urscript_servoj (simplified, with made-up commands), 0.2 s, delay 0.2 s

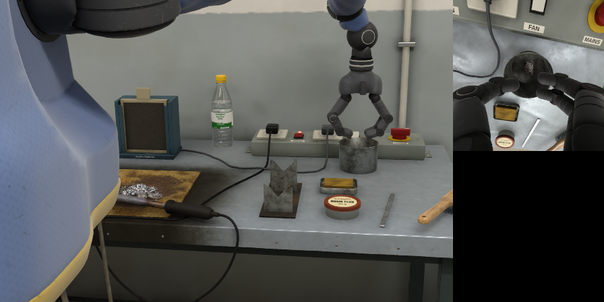R joints 101 34 -136 53 -61 30 -164, 968 -550 89, 0 0 -100, 12 -99 0, 30, tips 0 -28 159, 15 25 160, -15 25 160. Torso joints 692. Camera -696 -507 555, 94 18 -29, 18 -98 -3
servoj([1.7543, 0.5906, -2.3691, 0.9222, -1.0708, 0.5210, -2.8591])
rq_move(204)
set_thumb([0.000, -0.028, 0.159])
set_index([0.015, 0.025, 0.160])
set_middle([-0.015, 0.025, 0.160])
set_torso([0.692])

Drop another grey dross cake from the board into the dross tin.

servoj([1.8001, 0.6194, -2.3446, 1.0450, -1.0861, 0.4661, -2.8132])
rq_move(205)
set_thumb([0.000, -0.027, 0.159])
set_index([0.015, 0.026, 0.160])
set_middle([-0.015, 0.026, 0.160])
